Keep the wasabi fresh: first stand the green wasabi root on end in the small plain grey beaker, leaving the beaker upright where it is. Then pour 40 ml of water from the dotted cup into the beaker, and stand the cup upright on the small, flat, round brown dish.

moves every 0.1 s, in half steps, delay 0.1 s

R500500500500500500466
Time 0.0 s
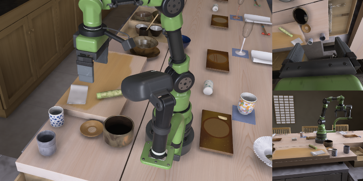C535 R478603416500600500475500403094

R499508510500506500500
R498518527503516500500
R496532550506534500500
R495546570510550498500
R493556584510566498500
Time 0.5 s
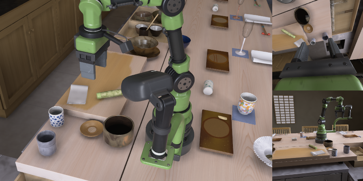C535 R477607422500600502461502408060

R492562591513576498500
R492562594513584498500
R493562593515588498500
R495560591515590498500
R496558587517590499500
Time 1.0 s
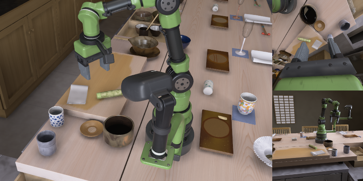C535 R476619441506599509418510443060

R496558584517590499500
R495556581516592500500
R494556580516592500500
R495556578517592502500
R495558578518590500500
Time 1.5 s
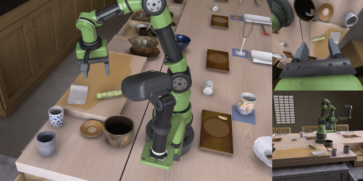C535 R474632459514598514401513510060

R497560580518590500500
R497562582518590500500
R496566584518592500500
R496572587518590500500
R497580591518590500500
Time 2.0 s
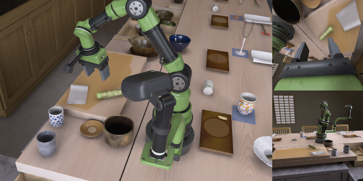C535 R474643473523596514423509563060

R499588592517584502500
R500594588516574500500
R502588574513558501500
R502576558510542501500
R503554540507526501500
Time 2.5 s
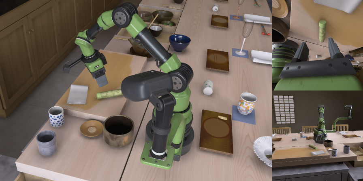C535 R474661490529595510462502592060

R502536525504514501500
R501522514
hold
R500506503500502500500
hold
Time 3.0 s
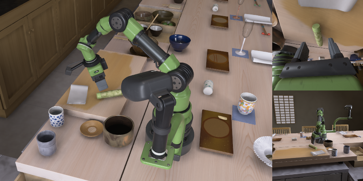C535 R474666493529595510468500595060

hold
R500502500
R502516501
R503532503
R507554504
R510568506
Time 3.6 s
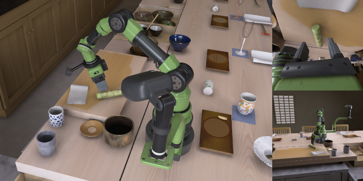C535 R475669493530595510468500595060

R512568505
R510556504
R506536502
hold
R502508501
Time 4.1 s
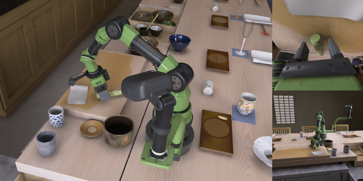C535 R476680494530595510468500595060

hold
hold
hold
R500500500500500500460
hold
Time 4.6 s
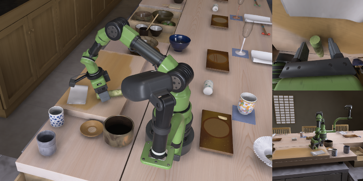C535 R477681494530595510468500595044

hold
hold
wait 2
R500498500500500500495
R498486499
R497470495497498503500
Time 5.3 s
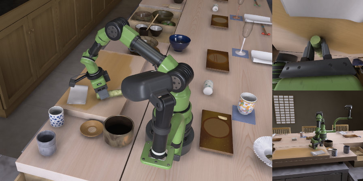C535 R477680494529595510468500595024

R490444484493494508500
R481424470485490514500
R467410450475484523500
R457408431464478532500
R448414414456472541500
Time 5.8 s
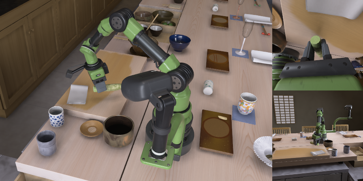C535 R472666487518598501461507592024

R440422402449468546500
R436432394445464550500
R435442389443462553500
R433450388441462555500
R435456389441462555500
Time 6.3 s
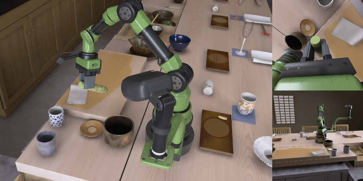C535 R460653467490593466436520574024

R436460394444464552500
R441466400448468550500
R452472418456474541500
R463480439467480532500
R475486459477486520500
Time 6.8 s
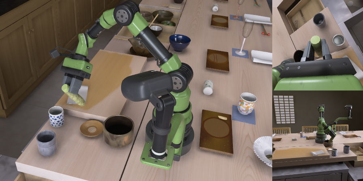C535 R449646448475571434416517551024

R486492474485492514500
R492496485
hold
R497500497499498502500
R500500500
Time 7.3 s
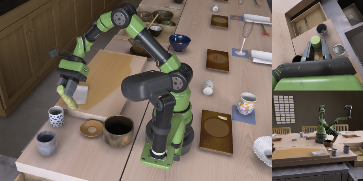C535 R447645445473565429413515547024

hold
hold
hold
R490496481493496505500
R477492459485490511500
R461486432473482522500
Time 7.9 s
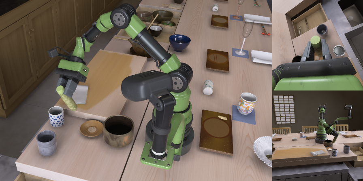C535 R446644441474561425411515543024

R450484414464476532500
R447492406460474537500
R450506408460476537500
R461532429468484528500
R475556449479490518500
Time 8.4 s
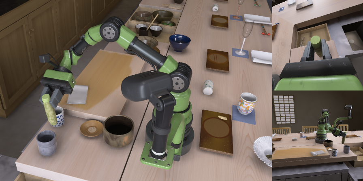C535 R437645425476536410404504527024

R487574470488496511500
R494584479
R498582487
R499576492
R500558494
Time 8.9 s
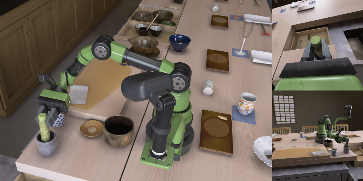C535 R435660421476530408403500525024

R500540497
R500522500
R500512500
hold
hold
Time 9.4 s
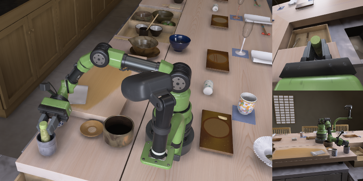C535 R435665420476530408403500525024

R500500500
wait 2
R500500500500500500540
R500500500500500500540
R502500501500500500540
R502500501500500500525
